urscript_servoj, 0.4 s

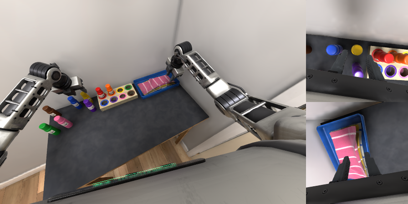R joints 44 23 -31 75 -144 88 -83, 580 -223 875, 28 7 -96, -93 -24 -29, 36. L joints 38 39 -35 89 38 -83 34, 553 305 886, 39 6 -92, 15 -99 0, 46. Torso joints 452. Base. Head -12 55. Camera 110 -15 1314, 56 -12 -82, -21 -98 0
servoj([0.7602, 0.4008, -0.5388, 1.3051, -2.5182, 1.5371, -1.4530]) # right
rq_move(171) # right
servoj([0.6691, 0.6885, -0.6080, 1.5483, 0.6700, -1.4496, 0.5887]) # left
rq_move(149) # left
set_torso([0.452])
set_base([0.000, 0.000, 0.0000])
set_head([-0.2079, 0.9600])

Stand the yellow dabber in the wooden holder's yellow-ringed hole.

servoj([0.6700, 0.6561, -0.6235, 1.4687, 0.6484, -1.3913, 0.5644]) # left
set_base([0.000, 0.000, -0.0002])
set_head([-0.2094, 0.9596])
